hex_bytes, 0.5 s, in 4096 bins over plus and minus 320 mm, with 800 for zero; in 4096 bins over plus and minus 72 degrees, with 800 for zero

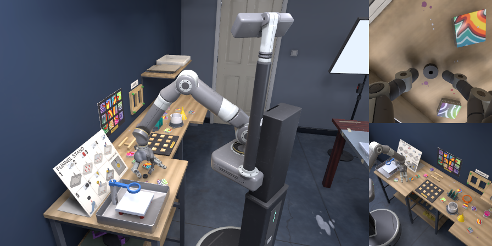R -228 915 1222, 0 100 0, 81 0 58, 45, tips 0 -35 175, 30 124 157, 0 33 178, -30 122 159. Base. Camera 951, 0 43 90, 100 -1 0

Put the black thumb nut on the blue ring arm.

801800842800800800B2E800800800800800800800800800800800800800800800
